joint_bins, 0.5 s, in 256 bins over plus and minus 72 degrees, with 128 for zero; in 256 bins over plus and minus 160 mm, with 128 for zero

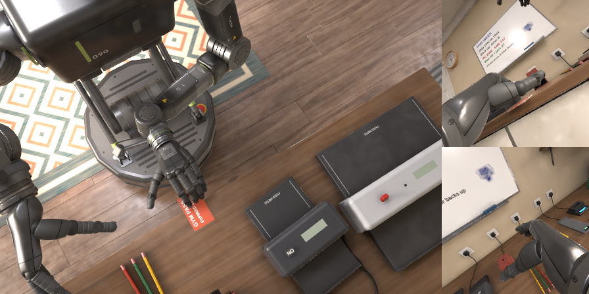R joints 82 60 -39 139 -136 90 -51, 511 -204 337, 68 59 -43, 68 -73 6, 96, tips 15 -12 123, 21 106 124, 4 106 125, -13 107 122, -28 104 102. L joints 20 11 -71 109 -84 -72 81, 449 -34 11, 89 0 -45, -45 0 -89, 0, tips 98 -49 84, 21 -62 125, 3 -61 125, -13 -67 122, -27 -71 109. Torso joints 190. Camera 588 -43 933, -22 14 -96, 52 85 1

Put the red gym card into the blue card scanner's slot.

128 128 128 128 128 128 128 255 128 128 128 128 128 128 128 128 128 128 128 128 128 128 128 128 128 127 126 124 128 131 16 123 133 136 128 126 128 129 124 128 128 127 127 126 124 128 128
